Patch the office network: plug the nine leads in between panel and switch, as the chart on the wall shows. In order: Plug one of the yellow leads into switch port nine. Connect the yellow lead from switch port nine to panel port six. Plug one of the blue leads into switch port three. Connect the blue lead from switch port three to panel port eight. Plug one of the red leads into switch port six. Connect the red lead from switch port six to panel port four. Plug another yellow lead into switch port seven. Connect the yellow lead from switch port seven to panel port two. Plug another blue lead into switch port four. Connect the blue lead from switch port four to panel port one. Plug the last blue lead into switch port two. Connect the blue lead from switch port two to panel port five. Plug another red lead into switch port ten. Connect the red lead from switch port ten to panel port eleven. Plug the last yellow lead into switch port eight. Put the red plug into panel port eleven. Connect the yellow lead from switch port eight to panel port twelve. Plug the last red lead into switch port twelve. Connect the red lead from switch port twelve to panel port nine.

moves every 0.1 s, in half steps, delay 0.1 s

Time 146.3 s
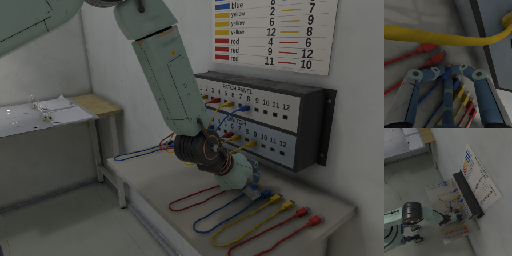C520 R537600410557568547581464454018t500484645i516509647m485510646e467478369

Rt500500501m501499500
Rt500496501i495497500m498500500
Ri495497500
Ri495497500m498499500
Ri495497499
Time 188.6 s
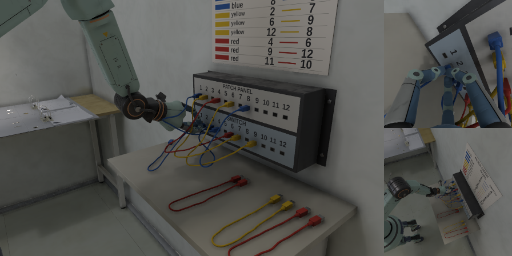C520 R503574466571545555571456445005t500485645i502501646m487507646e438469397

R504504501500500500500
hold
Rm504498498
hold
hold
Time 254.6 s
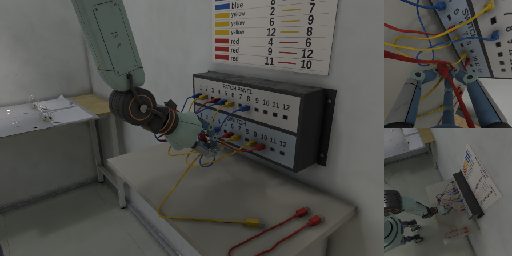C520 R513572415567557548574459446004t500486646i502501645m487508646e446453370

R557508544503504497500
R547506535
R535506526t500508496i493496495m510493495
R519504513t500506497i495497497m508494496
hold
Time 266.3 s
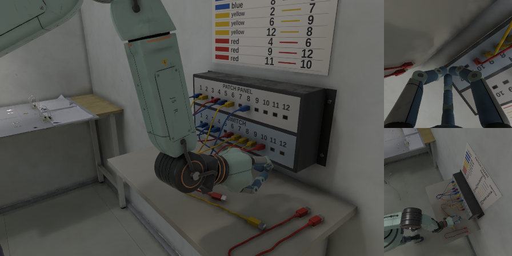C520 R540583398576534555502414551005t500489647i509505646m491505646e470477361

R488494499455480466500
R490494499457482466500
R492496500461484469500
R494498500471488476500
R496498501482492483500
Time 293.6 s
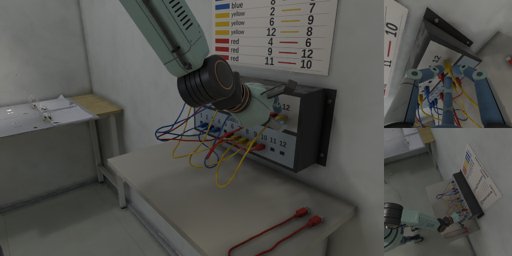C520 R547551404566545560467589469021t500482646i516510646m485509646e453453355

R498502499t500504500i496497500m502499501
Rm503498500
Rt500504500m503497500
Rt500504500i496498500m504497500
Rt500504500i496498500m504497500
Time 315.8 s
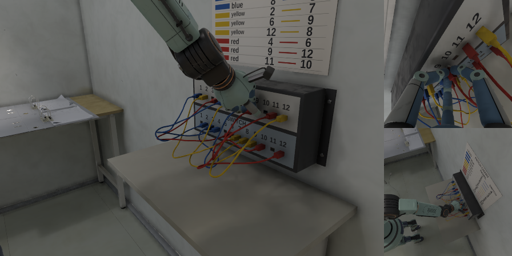C520 R538550425554561558458580456006t500494644i513507646m488506645e447451363

hold
hold
R503502503t500502499i490495495m509495496
R496502499502500499500t500495501i495498497m504498498
R487502495506500493500t500488503i501501500m499502501
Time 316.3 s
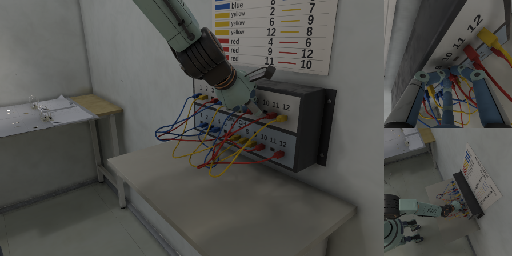C520 R538550425554561558458579456005t500496644i513507646m488506645e447451363

R480504489510498486500t500487502i503503500m497504501
R477502484513498483500t500490502i502504501m497505501
R479502484510498484500m496505501
R488502491507498489500m498501500
hold
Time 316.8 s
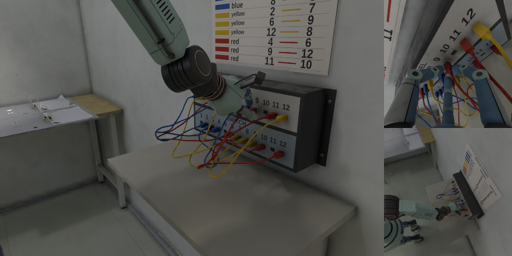C520 R534551423559549564468587463020t500482646i516509647m485509646e447451362

Rm501499500
Rt500505500i495497500m504498500
hold
Rt500505500m504498500
Rt500505500i495497499m504497500
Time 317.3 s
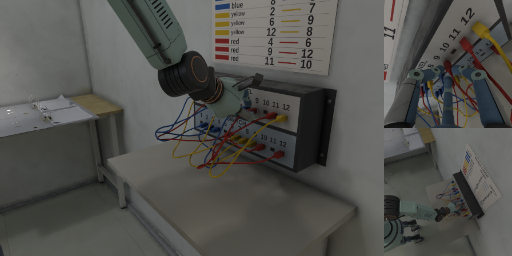C520 R533551422560547565469588464015t500485647i513508647m486508647e447451362

Rt500505500i495497499m504497500
Rt500505500i495497500m504497500
Rt500505500i500499500m502499500
Rt500505500m500500499
Rt500505500i500500499
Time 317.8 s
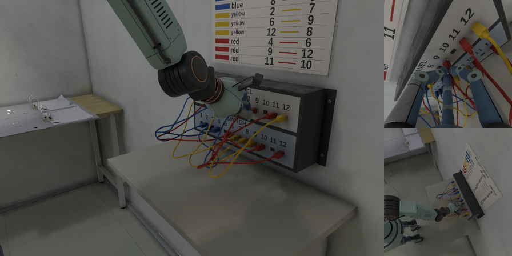C520 R533551422560547565469588464005t500492647i510506648m489506647e447451362

R505498503t500501500i497498499m503499499
R511498507t500505497i490494495m509495496
R514498510
R517498515
R518498517m509496496
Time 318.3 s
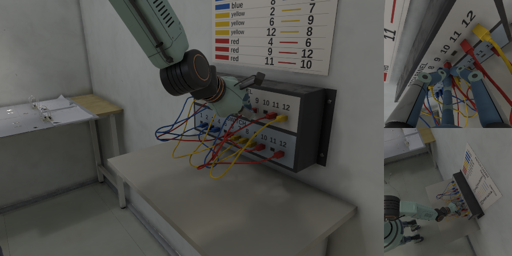C520 R534550423560548565469588464002t500496646i510507647m490505647e448451362

R521500516
R519500515
R515502514
R504504507t500499499i494494496m507497497
R494504498t500492501i500497498m501500499
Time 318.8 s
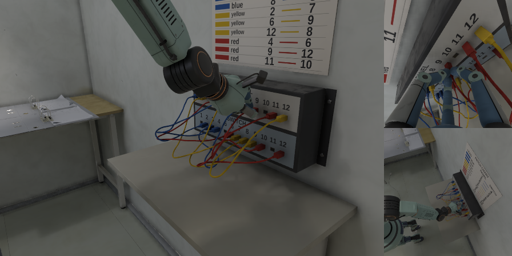C520 R536550423559548564469588463003t500497645i510508647m489506647e448452362

R492504498t500488501i504500499m497503500
hold
Ri503502500m496505501
Rm498502500
R497498497t500496500i503502500m497502500
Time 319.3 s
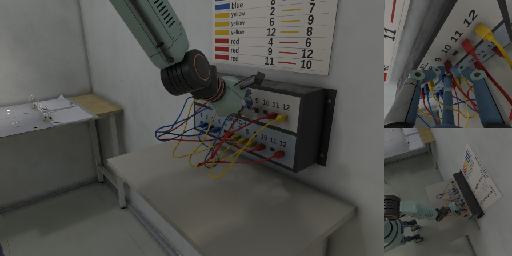C520 R534550423560547565469588464014t500485646i513507646m487508647e448451362

R479488486
R458476472
R435470456
R421468446t500494500i505503500m494503500
R412468440499498502500t500482500i515509500m484509500
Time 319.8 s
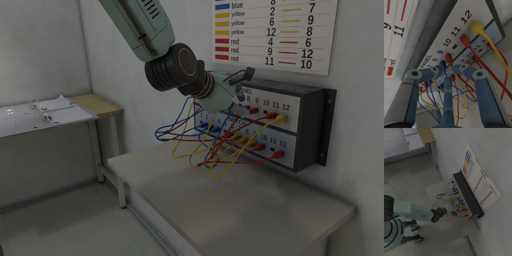C520 R526546417560547565469588464021t500481646i516509646m484510647e441445359

R413472436t500482500i516509500m484509500
R415474437
R420478442500500500500
R439484457
R460488471i501501500
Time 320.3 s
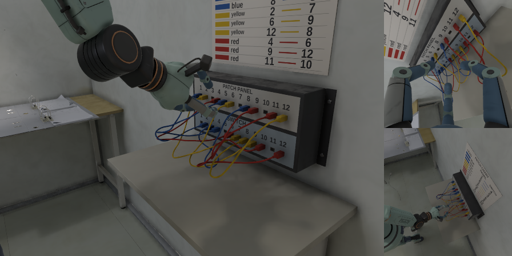C520 R503538401560547565469588464058t500463647i532518646m468519647e423434349

R481494487
hold
hold
hold
R501500498500502500500
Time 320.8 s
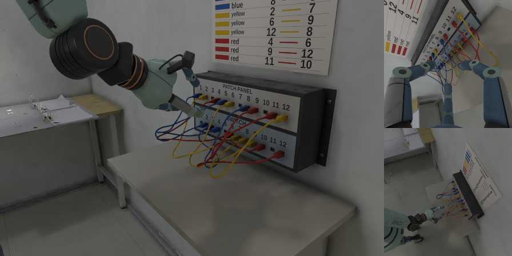C520 R498537397560547565469588464059t500462646i533519646m468519647e417432347

hold
hold
hold
hold
hold
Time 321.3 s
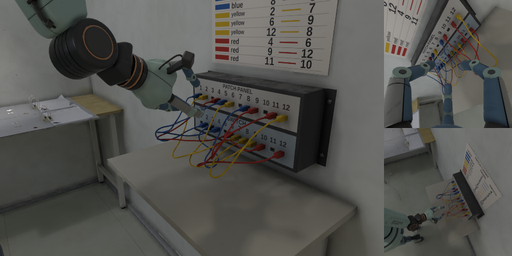C520 R498537397560547564469588464059t500462646i533519646m468519647e417432347

hold
hold
hold
hold
hold
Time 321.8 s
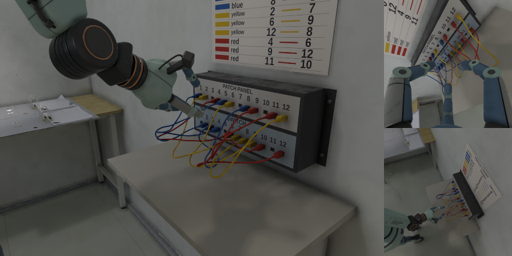C520 R498537397560547564469588464059t500462646i533519646m468519647e417432347

done
